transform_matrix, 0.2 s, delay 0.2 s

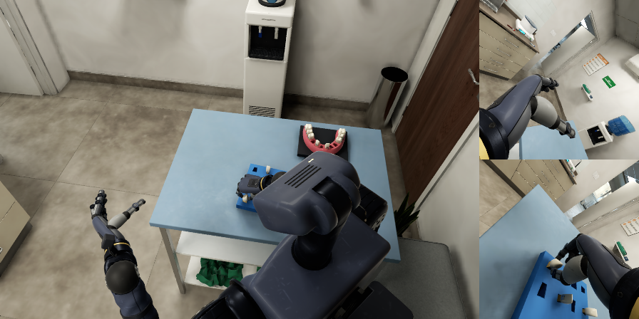R 475 -201 901, 25 -10 -96, 82 56 15, 9, tips 15 28 124, 16 61 125, 6 44 72, -10 40 64, -21 39 57. L 510 217 1228, 58 -81 -5, -81 -58 5, 96, tips 15 12 123, 21 -106 124, 4 -106 125, -13 -107 122, -28 -104 102. Base. Camera -101 321 1997, 50 -43 -75, -64 -77 1
right matrix: -0.520 0.818 0.248 0.475 0.826 0.555 -0.101 -0.201 -0.220 0.152 -0.963 0.901; gripper: 0.009; thumb: 0.015 0.028 0.124; index: 0.016 0.061 0.125; middle: 0.006 0.044 0.072; ring: -0.010 0.040 0.064; little: -0.021 0.039 0.057
left matrix: 0.069 -0.812 0.580 0.510 -0.013 -0.582 -0.813 0.217 0.998 0.049 -0.050 1.228; gripper: 0.096; thumb: 0.015 0.012 0.123; index: 0.021 -0.106 0.124; middle: 0.004 -0.106 0.125; ring: -0.013 -0.107 0.122; little: -0.028 -0.104 0.102
base: 0.000 0.000 0.000

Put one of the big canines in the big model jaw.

right matrix: -0.498 0.832 0.247 0.474 0.839 0.534 -0.108 -0.217 -0.221 0.153 -0.963 0.945; gripper: 0.000; thumb: 0.017 0.047 0.118; index: 0.018 0.044 0.119; middle: 0.007 0.044 0.067; ring: -0.010 0.040 0.059; little: -0.020 0.040 0.054
left matrix: 0.069 -0.812 0.580 0.510 -0.012 -0.582 -0.813 0.217 0.998 0.049 -0.050 1.228
